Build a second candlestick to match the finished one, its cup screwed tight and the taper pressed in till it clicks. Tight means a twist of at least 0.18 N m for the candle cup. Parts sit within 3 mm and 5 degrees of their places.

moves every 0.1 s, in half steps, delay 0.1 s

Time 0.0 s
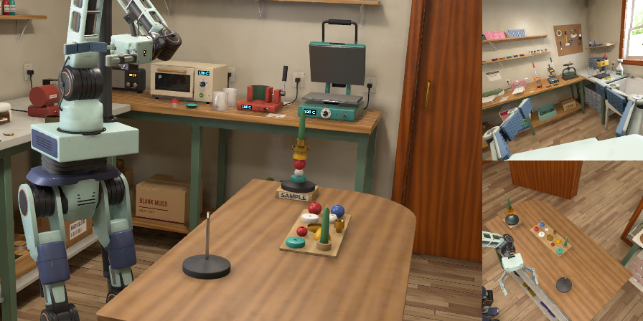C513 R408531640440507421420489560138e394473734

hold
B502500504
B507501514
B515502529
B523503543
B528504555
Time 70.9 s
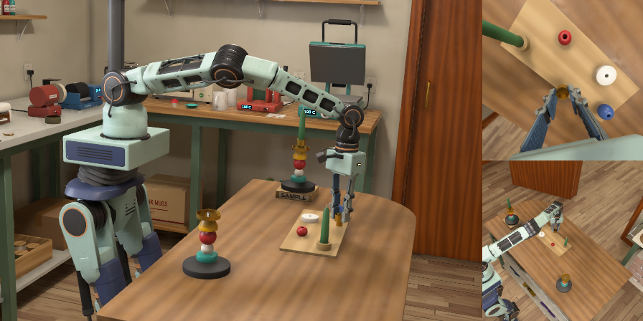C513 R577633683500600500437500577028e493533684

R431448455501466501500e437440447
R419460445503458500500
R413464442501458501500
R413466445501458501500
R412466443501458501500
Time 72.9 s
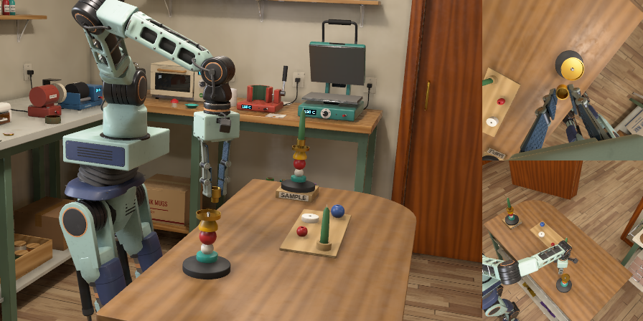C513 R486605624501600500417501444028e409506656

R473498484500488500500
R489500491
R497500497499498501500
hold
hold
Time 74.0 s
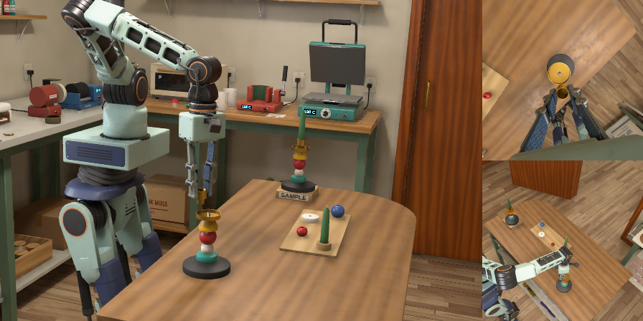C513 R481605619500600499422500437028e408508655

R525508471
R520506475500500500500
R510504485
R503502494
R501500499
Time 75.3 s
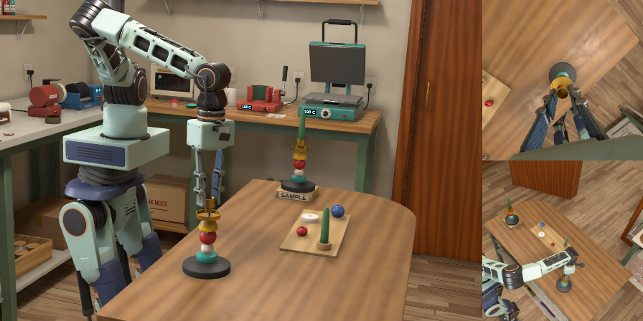C513 R486608613500600500422500437028e412512652

R500510500
R500510500
R500500500
hold
hold
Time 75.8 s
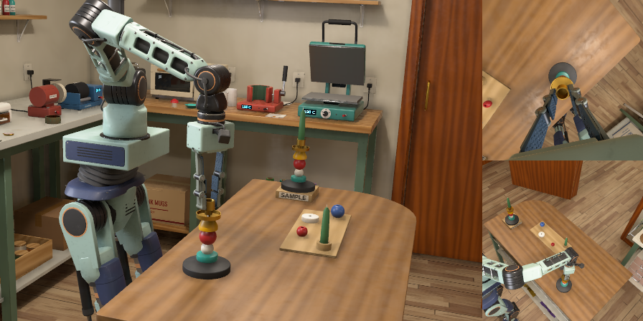C513 R486609613500600500422500437028e412512651

hold
hold
hold
R500500500500546500500
R500500500501590501500
R500500500501606501500
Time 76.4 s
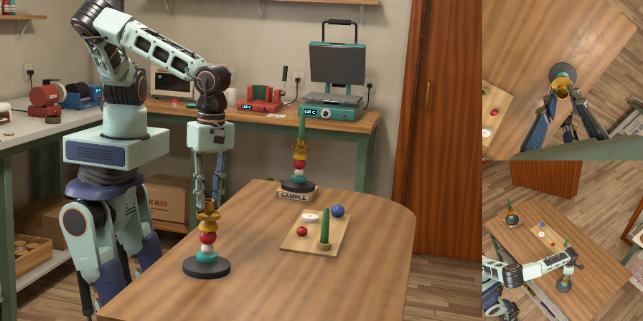C513 R486609614500600500406500466028e414509653

R500500500501608501500e521476516
R499500499499608501500
R499500499500608503500
R499500499500610503500
R499500499500610503500e527480519
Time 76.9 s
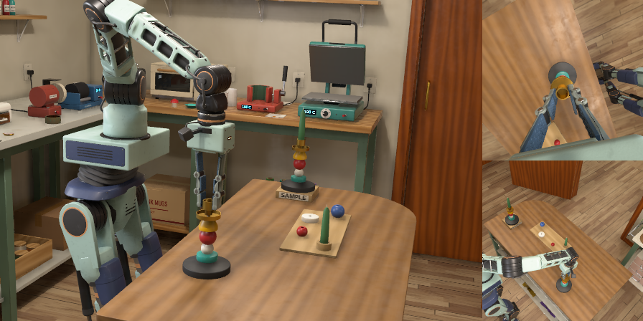C513 R486609613501600500422501562028e421502658

R497500500500608503500
R497500500500610503500
R497500500501608504500
R497500500503606503500e527488516
R497500500501608501500
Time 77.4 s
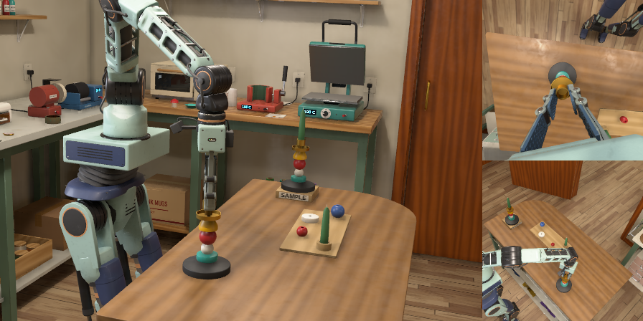C513 R486609613501600499512500599028e428497664

R497500503503608503500
R497500503503608503500
R497500503501608501500e524492513
R497500503501606501500
R499500504501610501500
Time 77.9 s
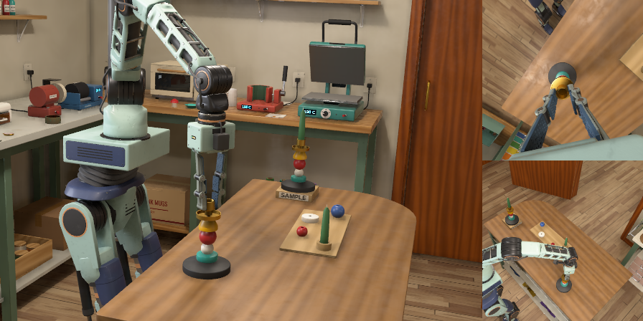C513 R486609613500600499591500542028e435495668

R499500504501610501500
R499500504501606501500
R500500503501606501500e524496513
R501500504501610501500
R501500504501608501500
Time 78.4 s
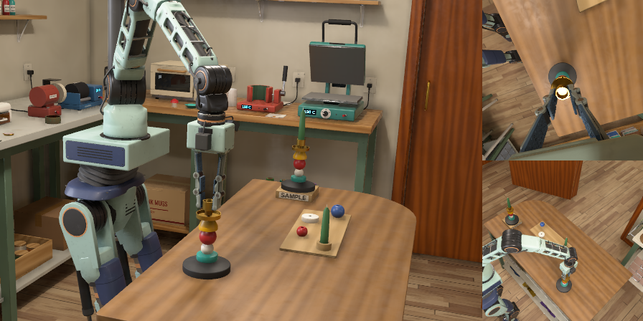C513 R486609613500600500583499444028e443493673

R501500504501608501500
R501500504501608501500
R503500503501608501500e524502513
R503500503501610501500
R503500503501600501500
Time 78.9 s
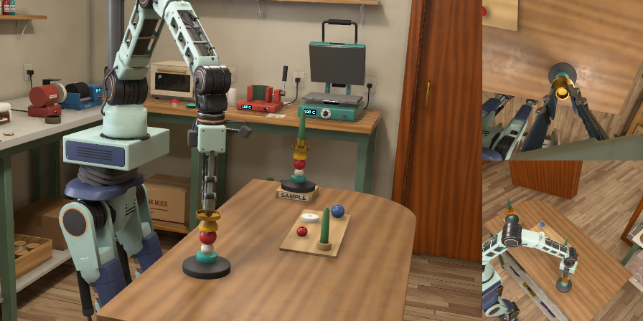C513 R486609613501600500496500400028e449492677

R504500501501564501500
R503500500
hold
R503500500500500500500
hold
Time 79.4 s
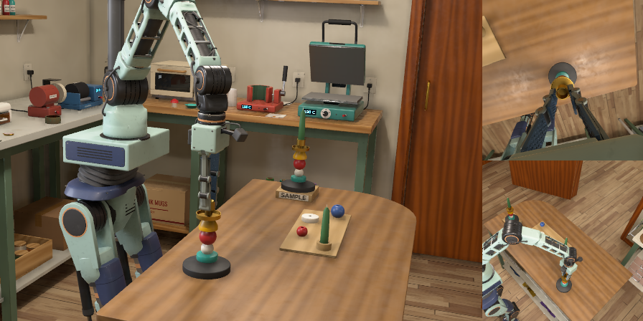C513 R486609613500600500467500406028e452493679

hold
R503500500500498500514
R503500500500498500510
hold
hold
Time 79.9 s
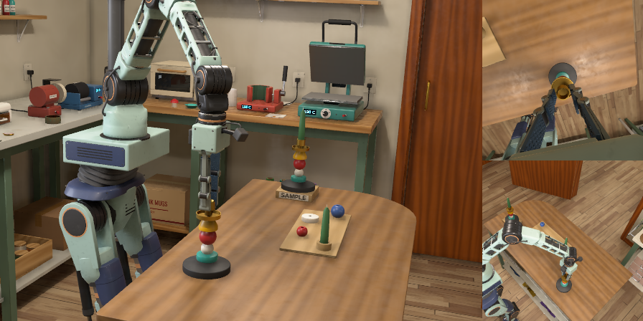C513 R486609613500600500467500406038e452493679

R500502500500492500500
R500500500501456499500
R499500501501416499500e473498484
R497500500500400500500
R499500499500396500500
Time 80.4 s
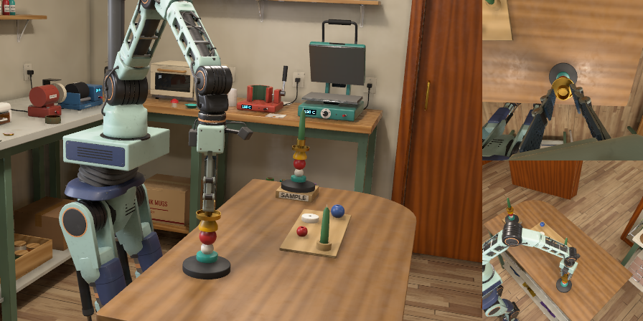C513 R486609613500600500518500402038e448492676

R500500500500396500500
R500500500501396499500
R500500500501394499500e471504481
R500500500500394500500
R500500500500394500500
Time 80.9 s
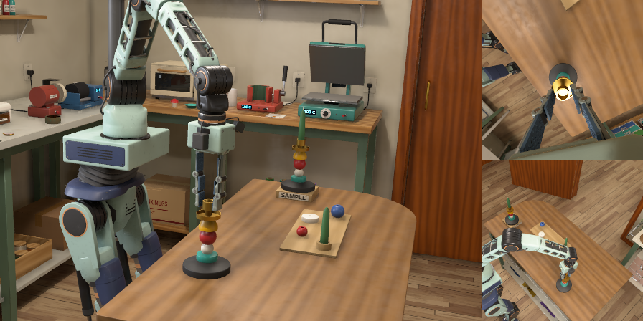C513 R486609613500600500588500453038e443493673

R500500500501398499500
R500500497501396499500e469508480
R499500499501396499500
R500500500501398499500
R501500501499394499500
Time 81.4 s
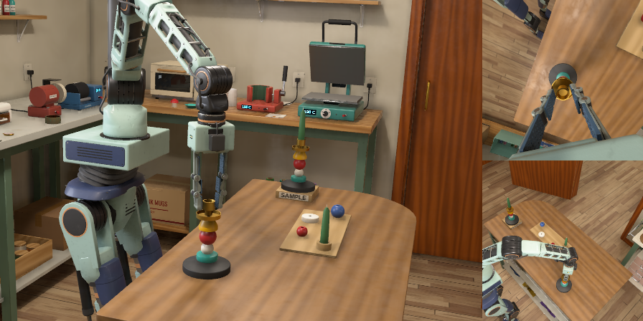C513 R486609613500600501584500555038e435495667

R500500500499394499500
R500502500500396500500e469514480
R500502500501396499500
R500500500501398499500
R500500500500396500500
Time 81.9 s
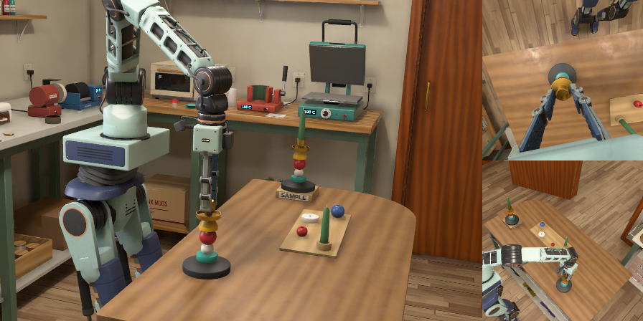C513 R486609613500600500500500600038e427498662

R500500500500396500500
R500500500500394500500e469520480
R500500500500396497500
R500500500501396499500
R500500500500402500500
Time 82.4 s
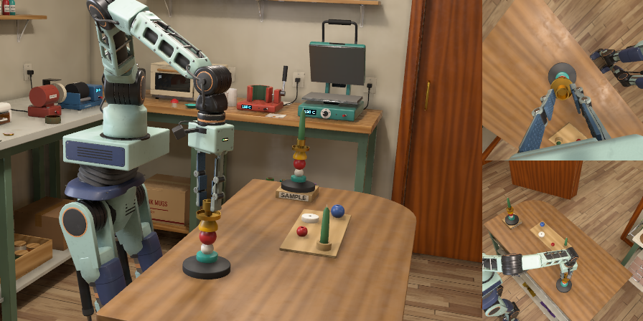C513 R486609613500600500423500564038e421502658

R500500500500438500500
R499502501500480500500
hold
R500500500500500500462
hold
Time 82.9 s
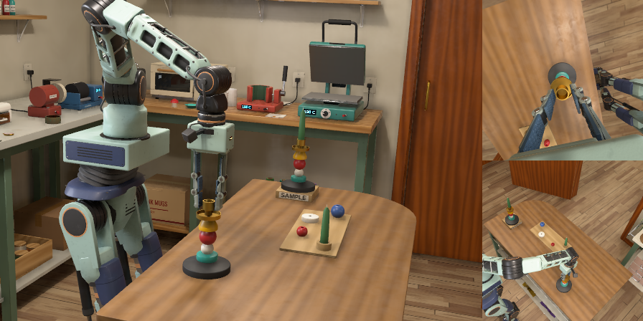C513 R486609613500600500405500531038e419505656

hold
hold
hold
hold
R499500501500508500500
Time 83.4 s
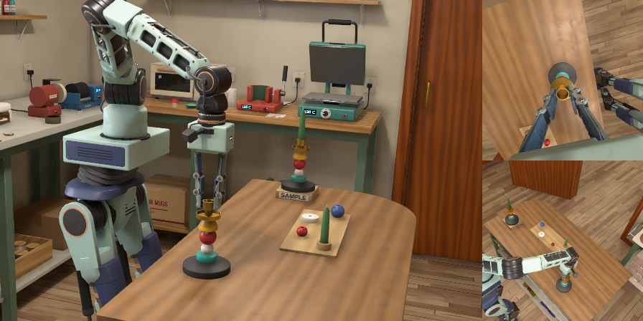C513 R486609613500600500405500531028e419505656

R499500501500544500500
R499500501500584500500e518484513
R499500501500602500500
R499500501501606501500
R499500501500606503500
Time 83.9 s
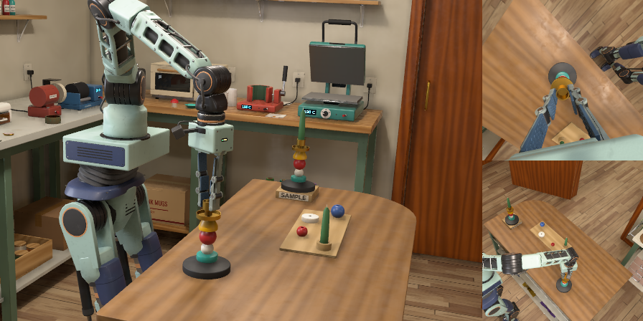C513 R486609613501600500448500585028e423501660

R499500501500608503500e527484519
R499500501501604501500
R499500501501604501500
R499500501501606501500
R499500501501606501500
